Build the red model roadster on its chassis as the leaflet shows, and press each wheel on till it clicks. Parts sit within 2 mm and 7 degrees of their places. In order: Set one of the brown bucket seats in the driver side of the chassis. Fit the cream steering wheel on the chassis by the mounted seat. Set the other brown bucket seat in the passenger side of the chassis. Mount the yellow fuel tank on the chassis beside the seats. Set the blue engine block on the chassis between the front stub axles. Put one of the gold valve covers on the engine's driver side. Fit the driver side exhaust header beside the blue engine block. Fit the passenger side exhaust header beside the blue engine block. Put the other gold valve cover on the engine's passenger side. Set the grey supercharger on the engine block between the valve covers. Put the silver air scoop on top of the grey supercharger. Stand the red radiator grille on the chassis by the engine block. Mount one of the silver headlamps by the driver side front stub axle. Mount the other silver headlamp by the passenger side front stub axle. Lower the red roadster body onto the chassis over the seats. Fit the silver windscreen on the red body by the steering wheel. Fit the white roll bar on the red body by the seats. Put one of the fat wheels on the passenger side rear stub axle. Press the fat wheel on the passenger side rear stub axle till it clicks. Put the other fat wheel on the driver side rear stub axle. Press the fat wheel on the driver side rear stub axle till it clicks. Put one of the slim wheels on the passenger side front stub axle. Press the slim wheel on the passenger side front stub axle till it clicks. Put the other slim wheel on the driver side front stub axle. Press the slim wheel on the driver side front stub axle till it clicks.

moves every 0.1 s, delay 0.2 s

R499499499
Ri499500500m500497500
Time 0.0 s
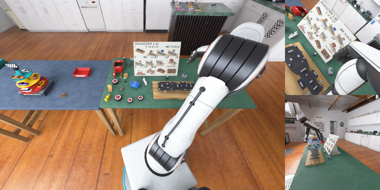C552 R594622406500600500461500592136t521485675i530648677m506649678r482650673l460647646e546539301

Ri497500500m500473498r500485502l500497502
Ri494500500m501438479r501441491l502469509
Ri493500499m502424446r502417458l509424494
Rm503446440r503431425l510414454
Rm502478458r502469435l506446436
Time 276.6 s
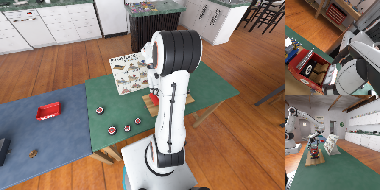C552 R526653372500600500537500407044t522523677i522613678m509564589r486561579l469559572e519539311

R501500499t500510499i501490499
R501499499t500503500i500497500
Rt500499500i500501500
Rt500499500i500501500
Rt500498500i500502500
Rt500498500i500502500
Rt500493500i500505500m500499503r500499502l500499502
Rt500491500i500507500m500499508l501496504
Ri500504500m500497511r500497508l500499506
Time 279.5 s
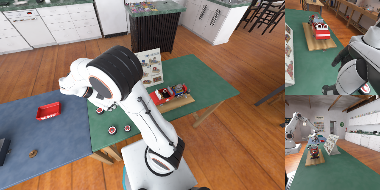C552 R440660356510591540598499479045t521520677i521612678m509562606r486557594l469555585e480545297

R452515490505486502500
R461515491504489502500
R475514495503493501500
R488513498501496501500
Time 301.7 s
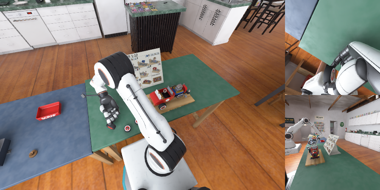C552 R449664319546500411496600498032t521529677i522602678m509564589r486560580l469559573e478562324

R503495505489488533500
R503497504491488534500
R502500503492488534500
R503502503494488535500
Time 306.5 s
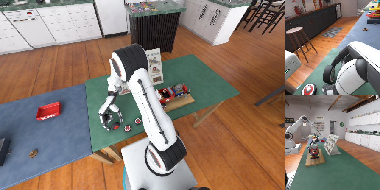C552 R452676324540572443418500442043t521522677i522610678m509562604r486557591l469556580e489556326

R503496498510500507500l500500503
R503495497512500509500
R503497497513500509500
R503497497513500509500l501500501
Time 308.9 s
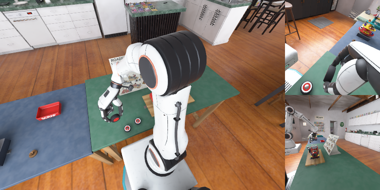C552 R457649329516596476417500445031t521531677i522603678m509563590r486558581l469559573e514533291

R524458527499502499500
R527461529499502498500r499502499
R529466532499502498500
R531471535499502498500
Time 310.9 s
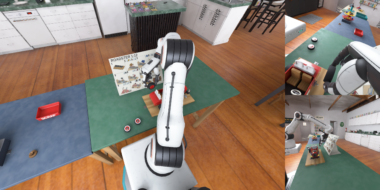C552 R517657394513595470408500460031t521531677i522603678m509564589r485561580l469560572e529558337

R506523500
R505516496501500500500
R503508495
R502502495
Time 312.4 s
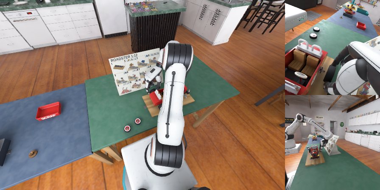C552 R521671393513595471408500461031t521531677i522603678m509564589r485561580l469560572e531561340

R501499497501500500500
R502499496
R502499494
R502499494
R501499494
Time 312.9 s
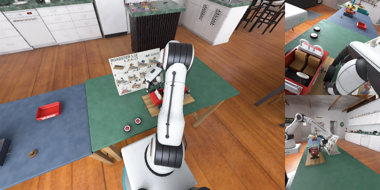C552 R522671392513595472408501461031t521531677i522603678m509564589r485561580l469560572e531560339

R502499494
R502499494
R502499494
R502499494
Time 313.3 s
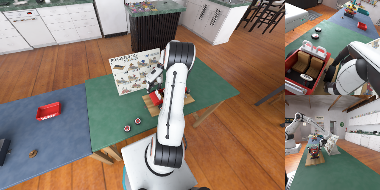C552 R522671390513595472408501461031t521531677i522603678m509564589r485561580l469560572e531559338

R502499494
R500499499
hold
hold
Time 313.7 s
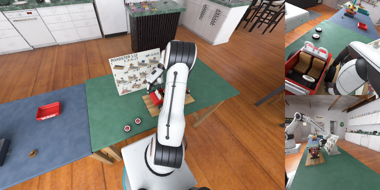C552 R523671389513595472408501461031t520531676i521604678m509564589r485561580l469560572e532558337

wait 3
Rt503515497i502485497
Rt501505499i501495499
Rt500499500i500501500
Rt500499500i500501500
Rt500498500i500501500
R500500499t500498500i500502500
Rt500493500i500506500m500499503r500499502l500499502
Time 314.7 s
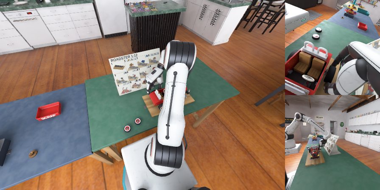C552 R523671389513595472408501461035t520529677i521606678m509564589r485561580l469560572e531558337

Rt501494500m500499508r500500505l500500504
Ri500503500m500497510r500498505l500498505
Rm500499510r501495506l502497508
R500499500i500499500m500500508r500497506l502496505
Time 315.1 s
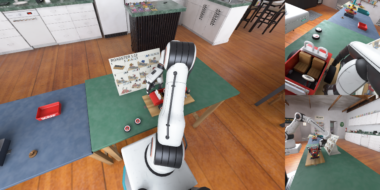C552 R523671389513595472408501461042t521523677i521611678m509561598r486559585l468558577e531559337

R497499504500501500500r500498505l501499503
R495499510t500504500i500498500m500501504r500501506l500499504
R494499513501501501500t500510500i500492500
R495499512t500513500i500488500l501500502
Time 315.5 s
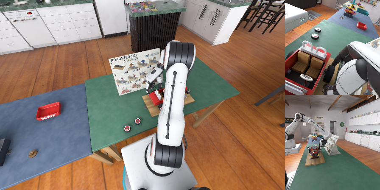C552 R521671393512595471408501462040t521524677i521610678m509562605r486557592l469555584e531560339

R497499506500501500500t500512500i500489500
Rt500510500i500489500
R500499499t500501500i500496500
R500499499501500500500t500503499i500495499m499500498r500500499l500500499
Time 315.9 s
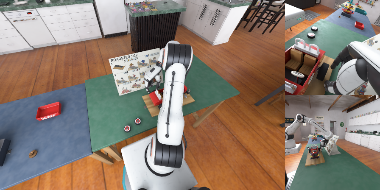C552 R520671395512595471407500463019t521539677i521595678m509562606r486557594l470556585e531562341

Rt500501500i500498500m499500500r499500500l500500501
R500499499t500503500i500496500l500500501
Rt500503501
Rt500504500i500496500
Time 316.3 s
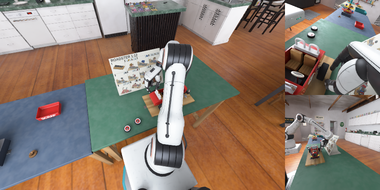C552 R520671395512595472407500463015t521541676i522592678m509562605r485557594l470556585e531562341

Rt500504500i500496500r501500500l501500500
Rt500504500i501496500
Rt500505499i501496499m500500499r500500499l500500499
Rt501513497i502489497m500500496r500500496l500500496
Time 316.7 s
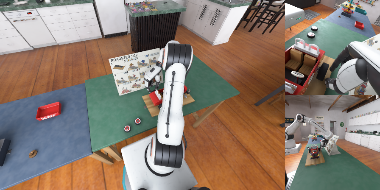C552 R520671395512595472407501463009t522545677i522588678m509562605r486557594l470556585e531562341

Rt500502500i500499500m499500500r499500500l500500499
Rt500506499i500494499m500500498r500500498l501500498
R501499496t499493502i499505502m500500503r500500502l501500502
R503499493m500500502
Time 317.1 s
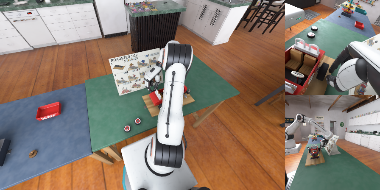C552 R520671395512595472407501463000t522552676i523583677m508562604r486557592l470556583e531562341

R503499491r500500502l500500502
R503499491
R504500489t501498500i500502500
R504500488
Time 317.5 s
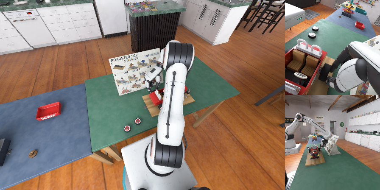C552 R521671393511596473407501463004t519548676i522585678m508562606r486557594l470556585e531560338

R504500488t504497500i501502500
Rt504497501
Rt505496501i501502501
Rt504498501
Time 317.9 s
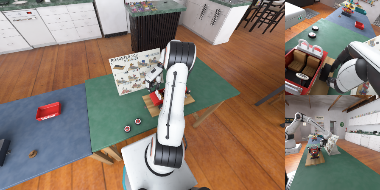C552 R521671392511596474407501464005t519548676i522586678m508562606r486557594l470556585e532558336

R502501490t504501500i501498500m500500499r500500499l500500499
R501501494t503495501i500505500
R499501499496498499500t503482501i500517500r499500500l501500500
R497501503496498499500t502474501i499525500r500500501
R495501506497498499500t502475501i499526501m500499500
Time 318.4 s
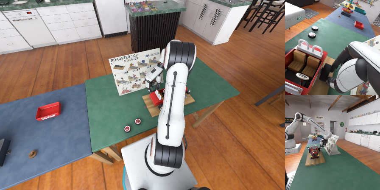C552 R521671393512595472407501463010t519544676i522588677m508563605r486557593l469556584e531560339

R496500505t501485500i499519500
Rt501495500i500505500
Ri500499500
Rt500501500i500496500
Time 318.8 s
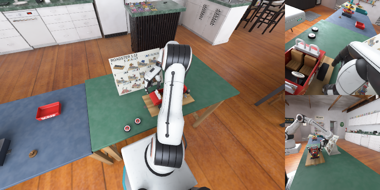C552 R520671395513594470408500462048t521520677i521616678m508562605r486557594l470556584e531563342

hold
hold
hold
R500499500
hold
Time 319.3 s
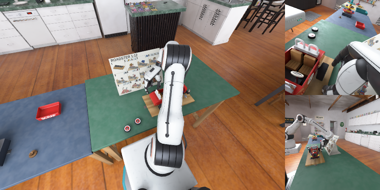C552 R520671395513594470408500462046t521520677i521612678m508562605r486557594l470556584e530563342

hold
hold
R496491507
R491481514t500503500i500497500
R484469515t500505500i500495500
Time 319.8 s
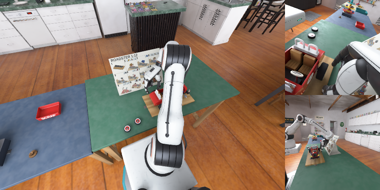C552 R520671396513594470408500462046t521520677i521612678m508562605r486557594l470556585e530564342

R480461509t500501500i500499500
R475458498t500506499i500494499m500500498r500500498l500500499
R473462485500500498500t500502500i500498500m501500500r499500500l500500501
R472470472501500494500t500507499i500494499m500500499r500500499l500500499
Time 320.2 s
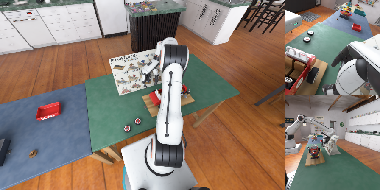C552 R511654401513595470408501462040t521524677i521609678m508562605r486557594l470556584e526561340

R472478463501500490500t500499500i500501500m500500501r500500501l500500501
R474489457501500488500
R477497454501501488500i500503501
R482504452499502491500
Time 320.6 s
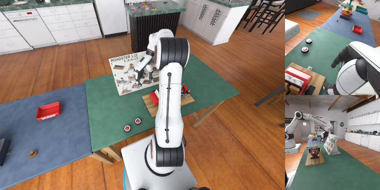C552 R501645389523593472408512462035t521527676i521606677m509561605r486557593l469555584e519547325

R485509453498503494500
R489513454496504499500
R491516454494505504500
R495519455493506509500
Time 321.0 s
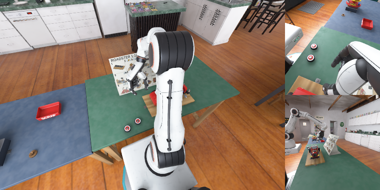C552 R493648366534589469409523465038t521525676i521608678m509561605r486557594l469555585e516540312

R497522457493507511500
R499525458494506512500
R500527460495505511500
R501527464497503507500
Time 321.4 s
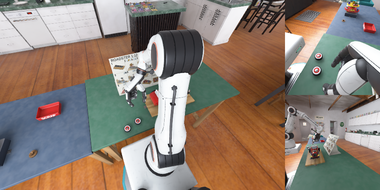C552 R490657349521589459405509471038t521525676i521608678m509561605r486557594l469555585e519538307

R501525470
R500520481
R500514491
R501507497
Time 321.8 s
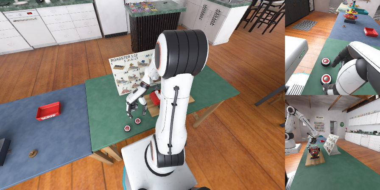C552 R490670334512589456404500474038t521525676i521608678m509561605r486557594l469555585e519538308

hold
hold
hold
R500508500500501500500
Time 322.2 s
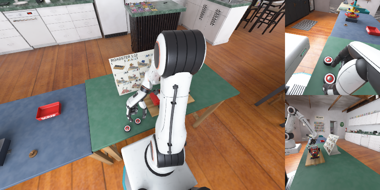C552 R490671333512589456404500474038t521525676i521608678m509561605r486557594l469555585e519538309

R500516500
R501516500
R501511500500500500500t500503500i500497500
R501507500t500505500i500495500
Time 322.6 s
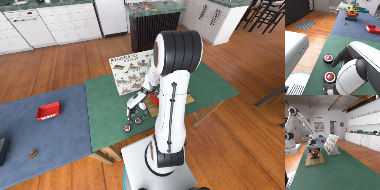C552 R490677333512588455403500474038t521525676i521608678m509561605r486557594l469555585e519540313

R500504500t500505500i500495500
R500502499t500505500i500495500
R500500499t500504500i500495500
Rt500504500i500494500
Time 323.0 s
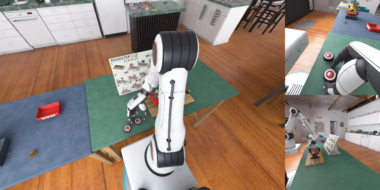C552 R490679333512588455403500474029t521531676i522602678m509561605r486557594l469555585e519541316

Rt500504500i500494500
Rt501500500i500498500
Rt501507499i501492498m500500498r500500498l501500498
Rt501515497i501485496m500500495r500500496l501501496
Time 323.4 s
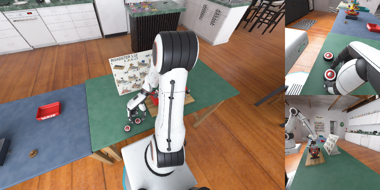C552 R490679334512589455403500474026t521533677i522599679m509561605r486557594l469555585e519541315

Rt501520495i502481495r500500496
R501498500500501500500m500500495r500500496l501501496
R503490502499505499500t501521495i502481495m500500496r500500496l501501496
R506479504497510498500m500500496r500500496
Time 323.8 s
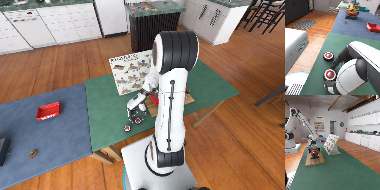C552 R490678334512588455403500476024t521534676i522598678m509562599r486557589l470557580e519541315

R512470508494519496500m500500496r500501496l500501497
R517463510491528495500m500500496r500501496l500501497
R523458509490533497500m500500496r500501496l500501497
R528454506489535499500m500501496r500501496l500501497
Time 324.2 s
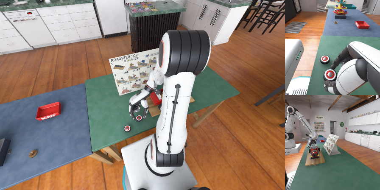C552 R494666336502584446400504503024t521534676i521597678m509562594r486558584l470558576e524537306

R532454501486535501500
R533457497484534501500m500502498r499502498l500501498
R532465494480532500500
R530472493477530500500
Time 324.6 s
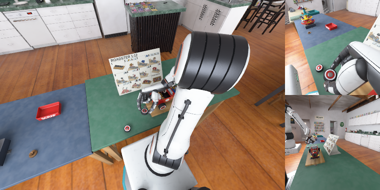C552 R505646337470573439415509552025t521534676i521597678m509563590r486559580l469559573e528533289

R527480494474527500500m500500499r500502499
R525486495472525500500
R524490496470524501500
R523493497470523501500
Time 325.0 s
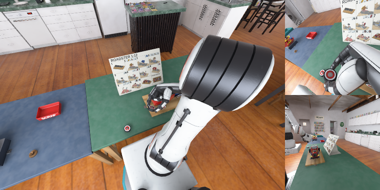C552 R516635334441549436445533577025t521534676i521597678m509564589r486561579l469560572e530532285

R522497499470522502500
R522500500469522503500
R522503500469522503500
R521505501470522504500
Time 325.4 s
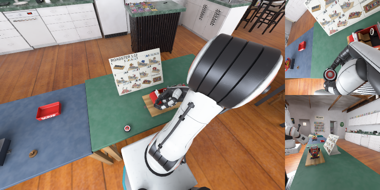C552 R525632334417519447471565570025t521534676i521597678m509564589r486561579l469560572e536533288

R521509503471523505500
R521512503471523506500
R520513504472522508500
R520515505472523509500
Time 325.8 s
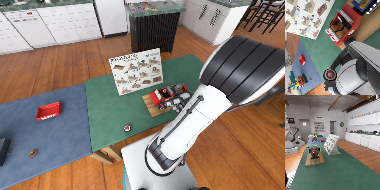C552 R535634337402492482485591538025t521534676i521597678m509564589r486561579l469560572e545536291

R521517506472523509500
R521518507472522510500
R522518508472522511500
R522518509471521512500
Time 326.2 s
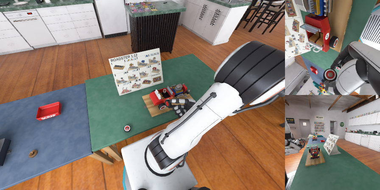C552 R543640342404478518479598508025t521534676i521597678m509564589r486561579l469560572e556540293

R523518510471521512500
R523518510471519512500
R524519510470518514500
R525518510470518514500
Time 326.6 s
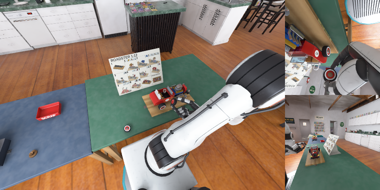C552 R554648348420478557459588476025t521534676i521597678m509564589r486561579l469560572e565545293

R524517510470517514500
R524516510469516515500
R524516510469514515500
R523515510469513515500
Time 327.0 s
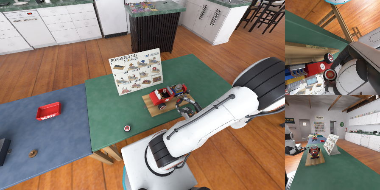C552 R567657354442495581432559455025t521534676i521597678m509564589r486561579l469560572e572550294

R523515512468513514500
R523515515469513513500
R522513517474512510500
R520512518480510507500
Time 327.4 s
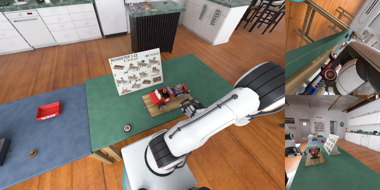C552 R580666361458529586413515452025t521534676i521597678m509564589r486561579l469560572e577555297

R516511517485508504500
R513509515490506501500
R509507512494505499500
R506504510496504499500t500520495
